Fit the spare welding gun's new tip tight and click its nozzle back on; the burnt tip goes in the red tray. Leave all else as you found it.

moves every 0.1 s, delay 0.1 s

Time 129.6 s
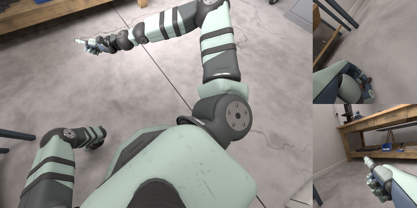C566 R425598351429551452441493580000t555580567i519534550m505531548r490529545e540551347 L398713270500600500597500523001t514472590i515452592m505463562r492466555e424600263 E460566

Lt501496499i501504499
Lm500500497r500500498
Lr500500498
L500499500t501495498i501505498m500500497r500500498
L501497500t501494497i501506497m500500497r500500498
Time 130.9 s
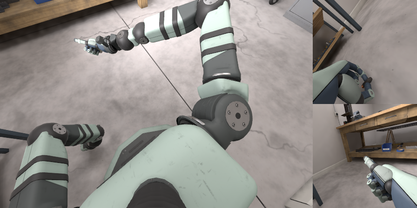C566 R425598351429551452441493580000t555580567i519534550m505531548r490529545e540551347 L398704270500600500597500522000t515471590i517454592m505462553r492465548e420591265 E460566

L500497499
hold
hold
L500499500
L500498500
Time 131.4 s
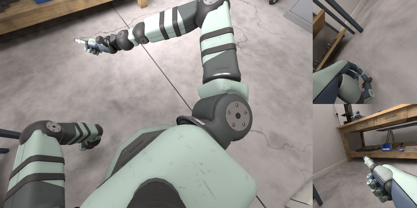C566 R425598351429551452441493580000t555580567i519534550m505531548r490529545e540551347 L398701270500600500597500522000t515471590i517454592m505462553r491464547e419589266 E460566

L497488501502501501500
L493475502505502503500
L482463505511506507500
L471458508518511511500
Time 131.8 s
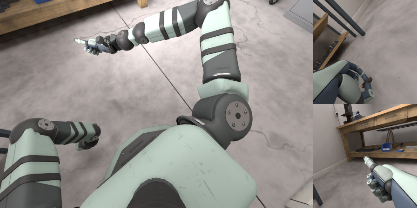C566 R425598351429551452441493580000t555580567i519534550m505531548r490529545e540551347 L396694271497600505598502520000t515471590i517454592m505462553r491464547e418584266 E460566

L464454509523514514500
L462452509525515515500
L462451511525515515500
L464450513525515515500
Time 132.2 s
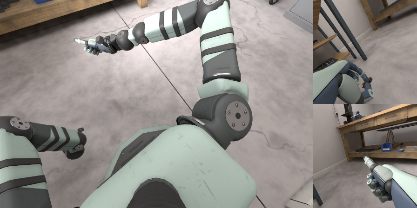C566 R425598351429551452441493580000t555580567i519534550m505531548r490529545e540551347 L380674276482590539598518503000t515471590i517454592m505462553r491464547e412572264 E460566

L476447516522514516500
L492444520517513516500
L509446524512511515500
L521448526507510514500
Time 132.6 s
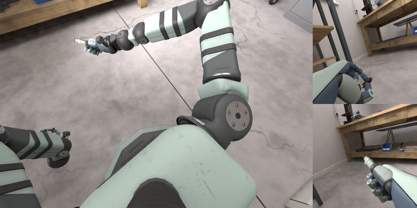C566 R425598351429551452441493580000t555580567i519534550m505531548r490529545e540551347 L372651284475570567591540492000t515471590i517454592m505462553r491464547e406564259 E460566

L525448526503508513500
L525444525500507513500
L520441523497507513500
L515439520494507513500e503459485
